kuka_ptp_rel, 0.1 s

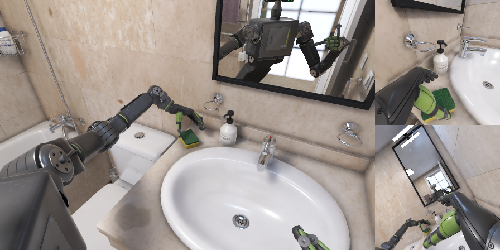R joints 23 23 -1 127 -87 58 -142, 384 -60 1173, -22 97 -13, 87 25 42, 96, tips 15 -12 123, 21 106 124, 4 106 125, -13 107 122, -28 104 102. L joints 26 60 12 50 93 -80 -24, 468 586 934, 14 -57 -81, -99 -11 -9, 90, tips 15 6 124, 21 -100 125, 4 -99 125, -12 -100 122, -28 -100 105. Torso joints 412. Camera 243 -158 1492, 22 80 -56, 96 -28 -1

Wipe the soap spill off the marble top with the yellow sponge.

L: GRIP(89.9)
